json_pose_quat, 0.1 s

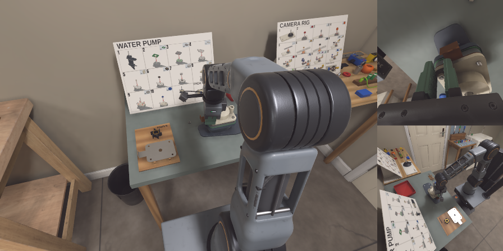R 448 -46 96, 0 0 -100, 97 -25 0, 15. Base. Head -14 49. Camera 16 147 590, 64 -16 -75, -25 -97 0
{"arm": {"position": [0.448, -0.046, 0.096], "rotation": [0.000, 0.791, 0.612, -0.002], "gripper": 0.015}, "base": [0.000, 0.000, 0.000], "head": [-0.249, 0.848]}

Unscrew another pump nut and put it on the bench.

{"arm": {"position": [0.450, -0.047, 0.096], "rotation": [-0.003, 0.834, 0.552, 0.002], "gripper": 0.000}}
